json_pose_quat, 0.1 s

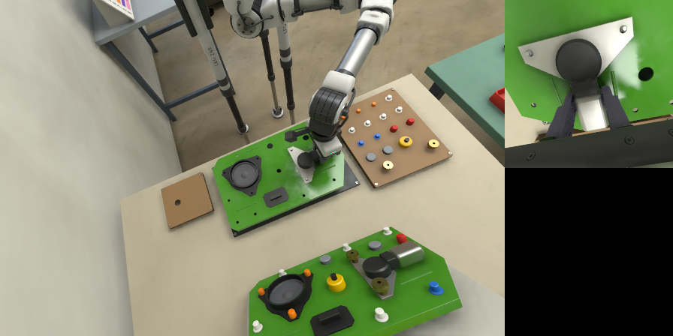R 696 11 54, 0 0 -100, -100 3 0, 36. Base. Camera 964 -179 705, -44 -2 -90, 37 91 -20
{"arm": {"position": [0.696, 0.011, 0.054], "rotation": [0.001, 0.696, -0.718, 0.002], "gripper": 0.036}, "base": [0.000, 0.000, 0.000]}

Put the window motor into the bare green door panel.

{"arm": {"position": [0.696, 0.011, 0.052], "rotation": [0.002, 0.696, -0.719, 0.003], "gripper": 0.000}}
